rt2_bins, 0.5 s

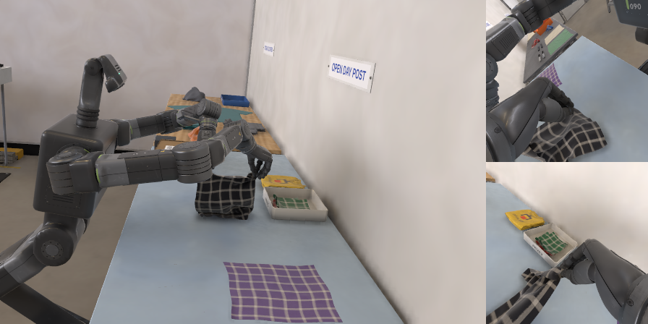R 601 116 204, 2 31 -95, 92 37 14, 0, tips 12 42 124, 22 51 126, 4 49 125, -13 47 122, -27 49 110. L 403 116 204, -1 -4 -100, 4 100 -4, 0, tips 15 -41 125, 21 -52 126, 4 -49 126, -13 -47 121, -28 -49 109. Base. Camera 358 -1380 674, 12 95 -28, 99 -10 10

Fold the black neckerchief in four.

0 128 95 96 128 128 128 255 128 128 128 128 128 128 128 128 128 128 128 128 128 128 128 128 95 96 144 128 128 255 128 128 128 128 128 128 128 128 128 128 128 128 128 128 128 128 128 128
